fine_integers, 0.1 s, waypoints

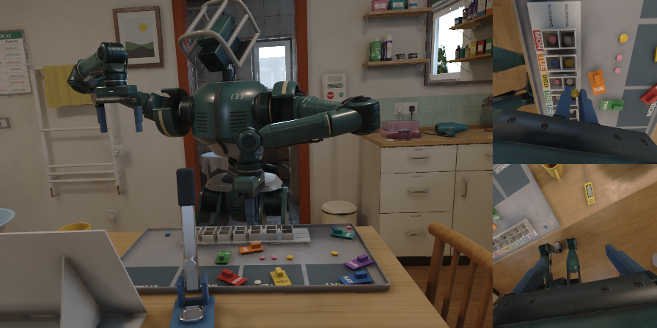R 351 -224 1111, 0 0 -100, 0 -100 0, 110. L 394 176 870, 1 0 -100, 100 -2 1, 15. Base. Camera 1239 435 1191, -94 -30 -19, -29 95 -5
35142,-22368,111134,31411,3,6,11000,39447,17562,86956,22467,21927,143,1519,0,0,0

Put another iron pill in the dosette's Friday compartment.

35142,-22372,111138,31418,4,7,11000,37947,12843,86917,22382,22060,17,1392,27,-27,0
